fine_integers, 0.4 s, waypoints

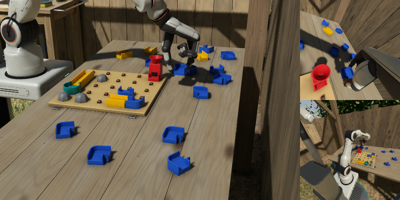R 710 0 84, 1 0 -100, 78 63 1, 27, tips 22 32 177, 22 100 178, 9 62 99, -14 57 89, -30 57 80. Base. Camera 971 -1283 545, -26 87 -42, 96 28 -1
71038,19,8436,13450,28240,43,2744,2159,3202,17650,2168,9998,17771,930,6154,9940,-1409,5725,8864,-2994,5671,7970,0,0,0

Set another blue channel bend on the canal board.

63852,-8366,10189,12764,28604,-43,1244,2258,4494,17446,2288,8768,17533,933,6156,9205,-1397,5848,8210,-3001,5817,7544,-11,-23,1
